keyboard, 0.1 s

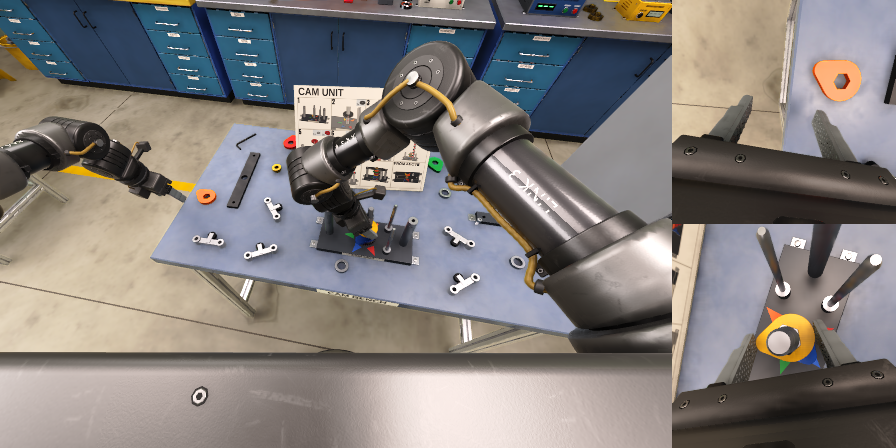R 85 597 383, 47 87 17, 33 0 -94, 68. L -509 623 505, 8 96 26, 96 0 -29, 74. Base. Head 0 57. Camera 1525, 0 84 54, 100 0 0

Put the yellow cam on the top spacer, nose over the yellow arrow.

R> x12
